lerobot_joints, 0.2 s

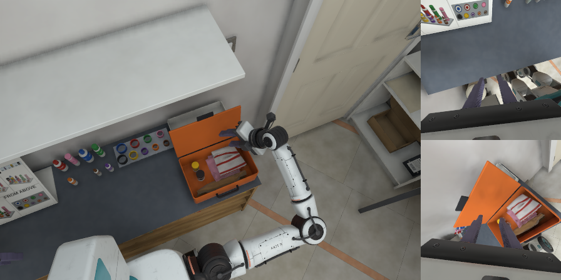R joints 124 99 -100 102 108 -81 64, 433 -466 305, 52 34 -78, -66 -42 -62, 49. L joints 112 89 -100 111 104 -98 18, 350 410 212, -2 -17 -98, -10 -98 17, 39. Torso joints 356. Base. Camera 57 -235 1281, 37 -16 -91, -40 -92 -1
{"right_j1.pos": 124.5, "right_j2.pos": 99.3, "right_j3.pos": -99.5, "right_j4.pos": 102.3, "right_j5.pos": 108.1, "right_j6.pos": -80.9, "right_j7.pos": 63.6, "right_grip.pos": 38, "left_j1.pos": 112.0, "left_j2.pos": 88.7, "left_j3.pos": -100.0, "left_j4.pos": 111.1, "left_j5.pos": 104.5, "left_j6.pos": -97.9, "left_j7.pos": 18.4, "left_grip.pos": 31, "t1.pos": 356.3, "forward.pos": 0.0, "left.pos": 0.0, "turn_left.pos": 0.0}

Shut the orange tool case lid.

{"right_j1.pos": 124.0, "right_j2.pos": 98.2, "right_j3.pos": -99.4, "right_j4.pos": 101.9, "right_j5.pos": 109.2, "right_j6.pos": -76.2, "right_j7.pos": 70.3, "right_grip.pos": 41, "left_j1.pos": 112.0, "left_j2.pos": 88.7, "left_j3.pos": -100.0, "left_j4.pos": 111.1, "left_j5.pos": 104.5, "left_j6.pos": -97.9, "left_j7.pos": 18.4, "left_grip.pos": 31, "t1.pos": 356.3, "forward.pos": 0.0, "left.pos": 0.1, "turn_left.pos": 0.0}
